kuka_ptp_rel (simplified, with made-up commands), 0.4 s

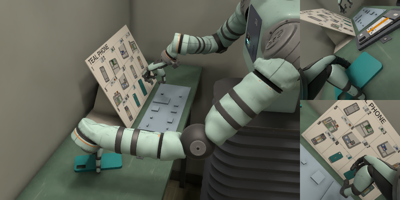R joints 17 42 -35 129 48 -111 96, 386 -203 96, -1 -1 -100, 99 -14 -1, 19, tips 14 18 91, 14 61 91, 5 36 62. L joints 36 15 -1 60 81 -98 -43, 525 188 12, 0 0 -100, -26 97 0, 81, tips 13 8 104, 18 -86 105, 3 -86 105. Torso joints 356. Base. Camera 280 937 695, 9 -86 -51, -99 -11 1

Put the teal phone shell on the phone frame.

R: GRIP(19.0)
L: PTP_REL {A1 -0.01, A2 0.04, A3 -0.01, A4 0.11, A5 0.07, A6 -0.10, A7 0.11}
L: GRIP(67.6)
L: SET_thumb({thumb_x 0.0, thumb_y -6.7, thumb_z 0.5})
L: SET_index({index_x 0.0, index_y 8.6, index_z 0.1})
L: SET_middle({middle_x -0.1, middle_y 7.8, middle_z 0.4})
